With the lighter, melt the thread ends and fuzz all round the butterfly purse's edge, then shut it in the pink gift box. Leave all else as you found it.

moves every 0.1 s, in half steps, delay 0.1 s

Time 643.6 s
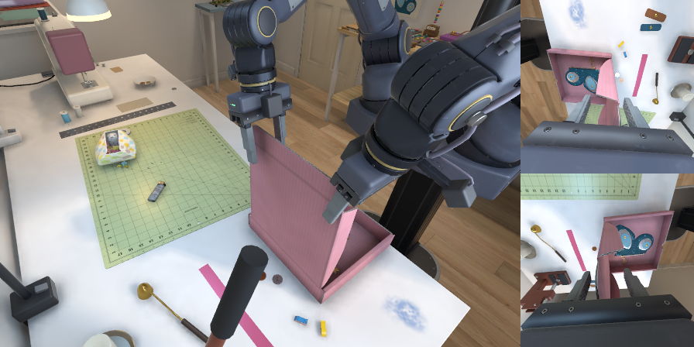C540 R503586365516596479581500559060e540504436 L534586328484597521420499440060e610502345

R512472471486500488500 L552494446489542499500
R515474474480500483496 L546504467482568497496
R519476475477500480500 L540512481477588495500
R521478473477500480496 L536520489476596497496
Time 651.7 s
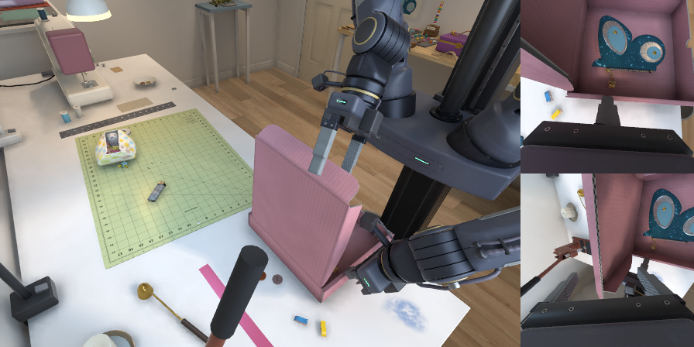C540 R529583345471584454564553556110e551494442 L549643335471588538580501560000e630547308

R515524489541518483500
R513518494531514486500
R507512496522510489500
R504506499
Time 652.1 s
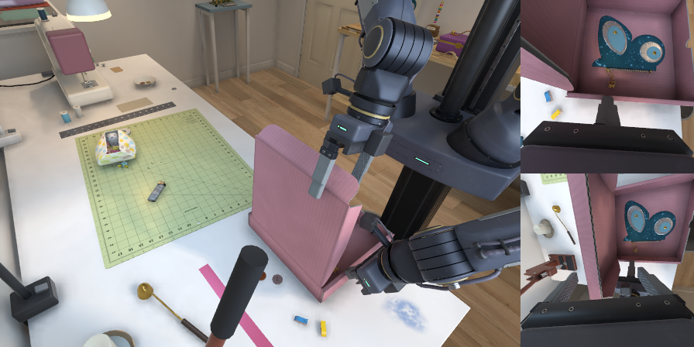C540 R532588343478596481576529558110e548503428 L549643335471588538580501560000e630547308

R501502502504502499500
R499498504
hold
hold
R512500517
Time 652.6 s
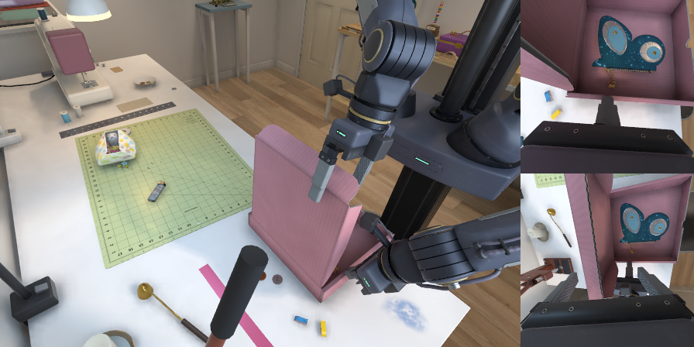C540 R532588342480597485577525558110e547505425 L549643335471588538580501560000e630547308

R522502529
R521500527
R519502519
R526504523501500497500
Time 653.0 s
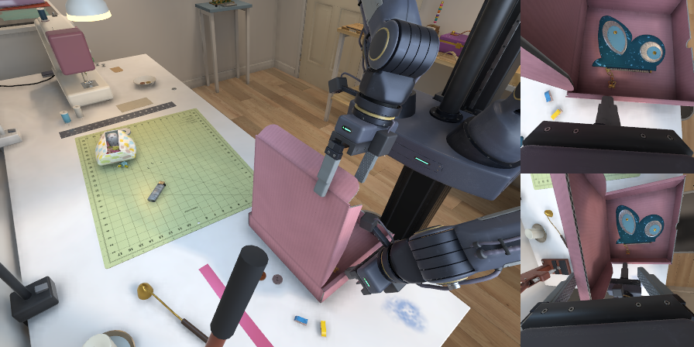C540 R536589346480597484577526558110e548502428 L549643335471588538580501560000e630547308

R537508530503500497500
R547514538503500497500
R555520543505500494500
R561528548504500492500e515486508
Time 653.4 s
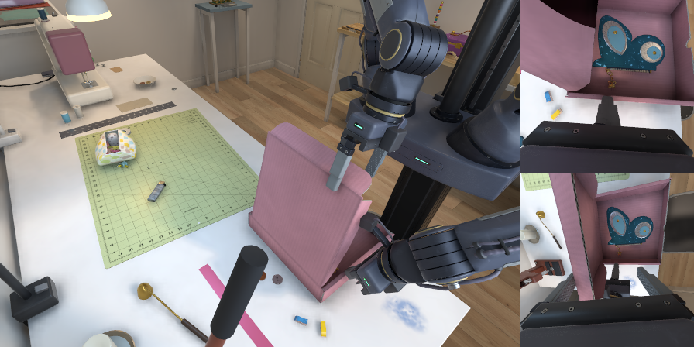C540 R542590351481597486578524558110e550499431 L549643335471588538580501560000e630547308

R560534546505500494500
R560540546506500494500
R555544543504500492500
R550552541504500492500
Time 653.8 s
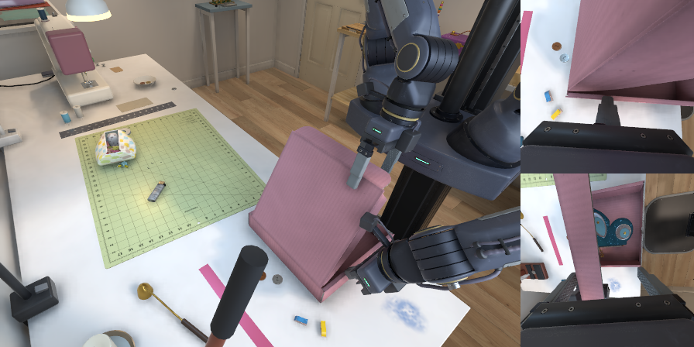C540 R556598362485598489579518559110e553497432 L549643335471588538580501560000e630547308

R545556536505500494500
R539560532505500494500
R534564527506500492500
R528568523506500492500
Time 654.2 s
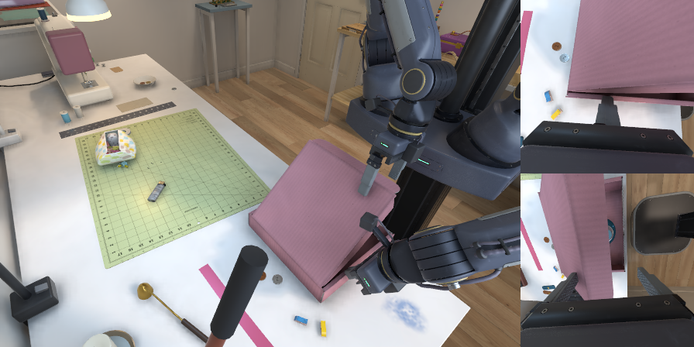C540 R566610370489599492579513559110e554498428 L549643335471588538580501560000e630547308

R520570517504500492500e503532457
R512574511505500494500e502538453
R501568502505500494500
R474548483508500487500
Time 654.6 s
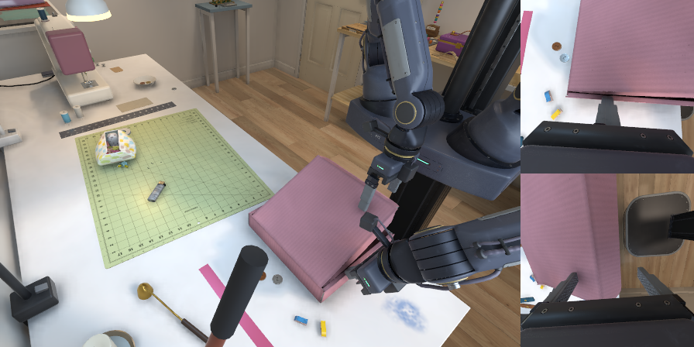C540 R571626373494600496580507560110e555505419 L549643335471588538580501560000e630547308

R451524465510500484500
R453514469504500492500
R470512478497500505500
R475510481494500508500
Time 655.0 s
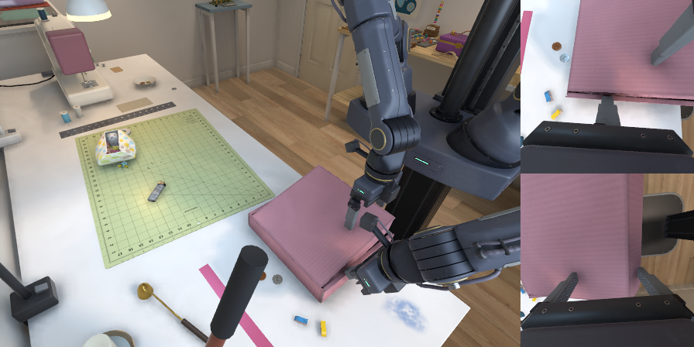C540 R563634367502600502580497560110e544517416 L549643335471588538580501560000e630547308

R474508479494500506500
R481508485494500506500
R491506492494502506500
R496506495492502507500
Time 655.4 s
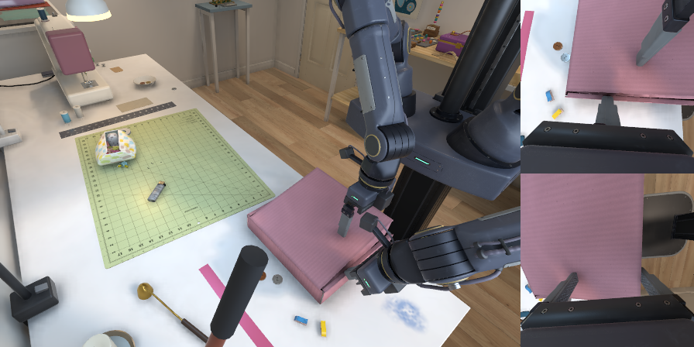C540 R559636365499600500580501561110e544519414 L548643335471588537580501560000e630547308

R497508497492500509500
R499508496494500508500
R499508498494502506500
hold
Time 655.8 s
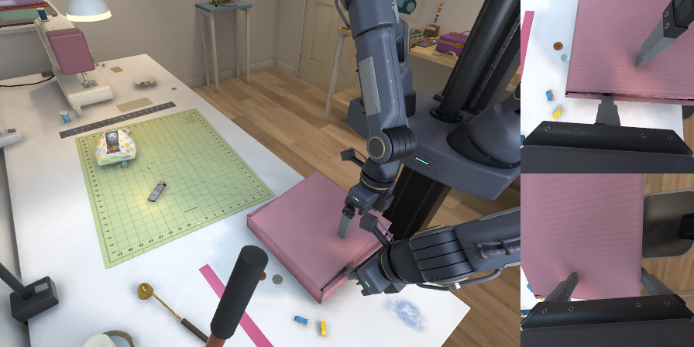C540 R559638365495600497579506561110e547518412 L548643334470588537580501560000e630547308

hold
hold
R503498501
R508500506
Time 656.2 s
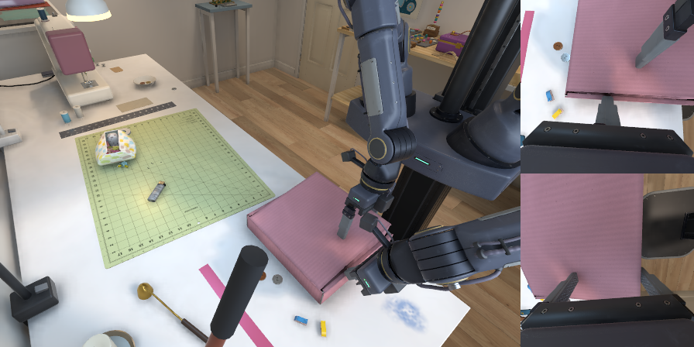C540 R560639365494600496579508560110e548518412 L548643334470588537580501560000e630547308

R513500508499502498500
R516500512503500495500
R517504514508500491500
R514506512507500489500
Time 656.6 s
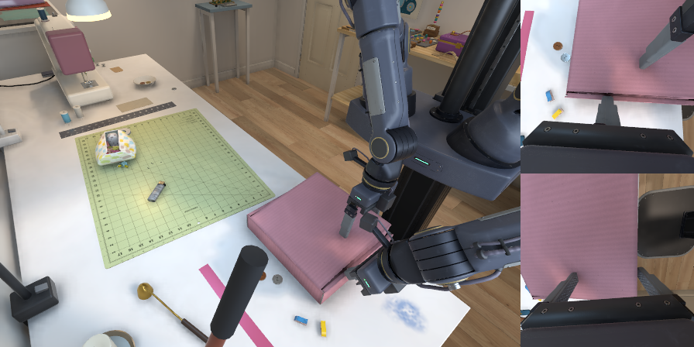C540 R562640366495600496580507560110e549517412 L548643335471588538580501560000e630547308

R512512511504500492500e492512496 L506508505
R509516510
R506516506502500499500
R503512503
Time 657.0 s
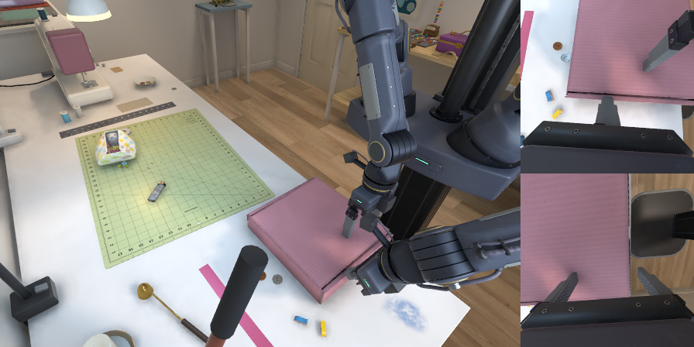C540 R564642368499600499580501560110e547520411 L548643335471588538580501560000e630547308

R501508502
hold
hold
R501490502 L506498505
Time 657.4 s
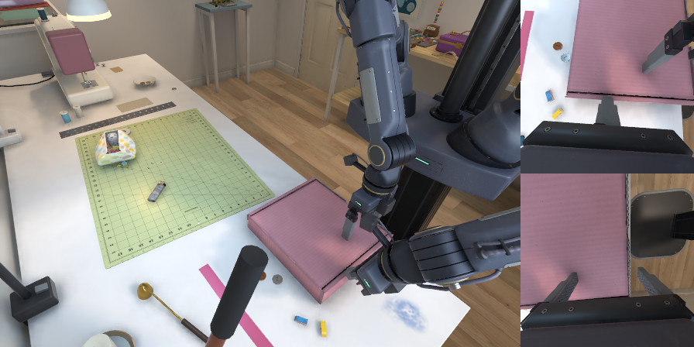C540 R564644368499600500580501560110e547521410 L548643335470588538580501560000e630547308

R499478503 L506486505499500496510
R496460508 L506462498497500497508
R490442514 L510438491494500495520
R476430524 L519420479489500491500
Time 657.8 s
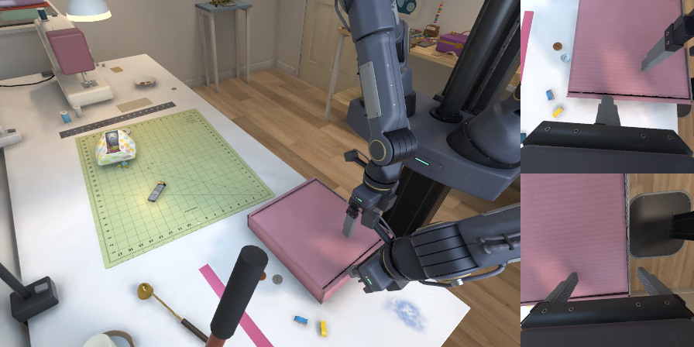C540 R564639368500600500580500560110e547518413 L549640334472589537580500560000e630543309

R462424533 L525410471486500488525
R456424539 L526408469483500486500
R454422542 L527410466483500486523e519434528
R456424541 L522430476486500490500
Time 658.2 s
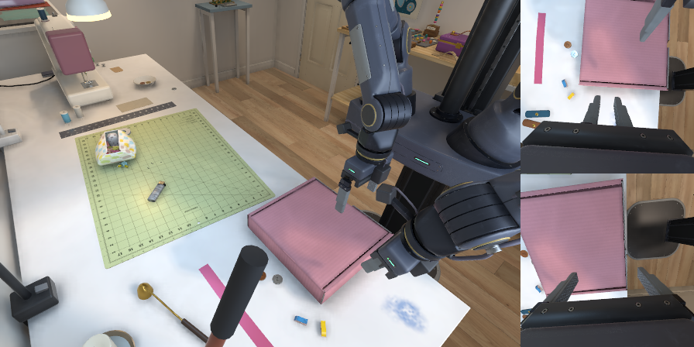C540 R556623375500600500580501560110e542508427 L554621328479594527580500560031e634526314

R459428538e497462570 L516454483492500494500
R469448529e503474549 L506478494497500497500
R481468519
R492484509
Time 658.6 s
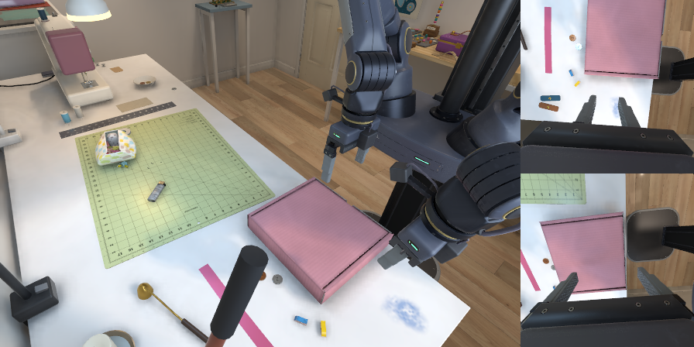C540 R548608382500600499580501560110e541499442 L557610324484596521580500560040e637519318

R499494503
hold
hold
hold
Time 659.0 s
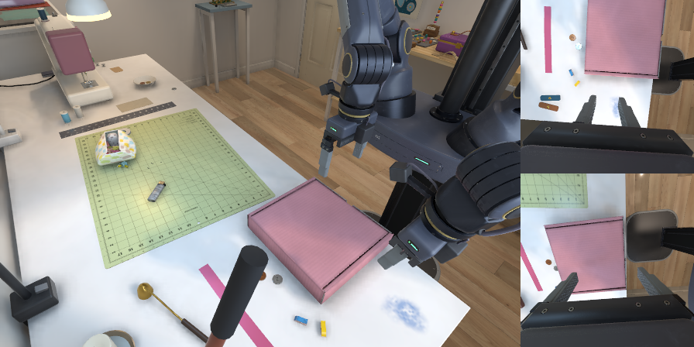C540 R547606383500600500580500560110e541499444 L557610324484597521580500560040e637519318

hold
hold
hold
hold
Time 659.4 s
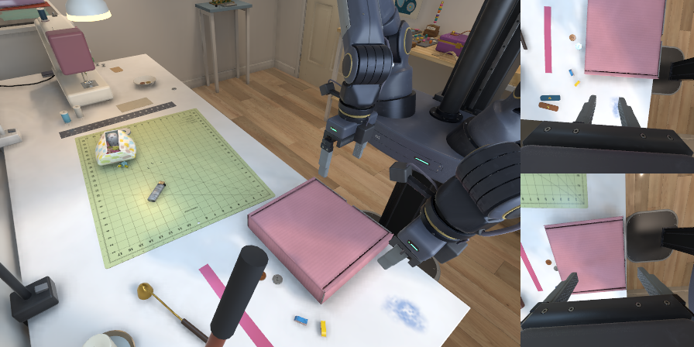C540 R547606383500600500580500560110e541499444 L557610324484596521580500560040e637519318

hold
hold
hold
hold
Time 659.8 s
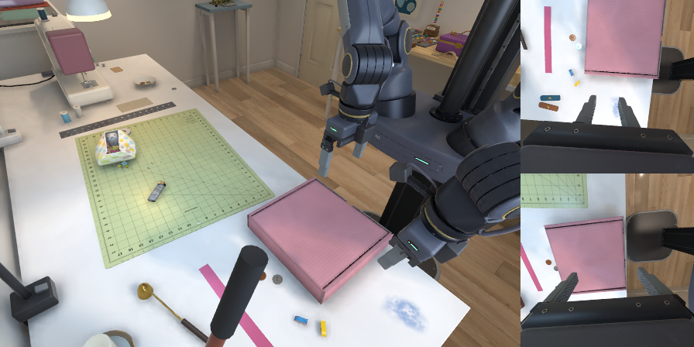C540 R547606383500600500580500560110e541499444 L557610324484596521580500560040e637519318

done
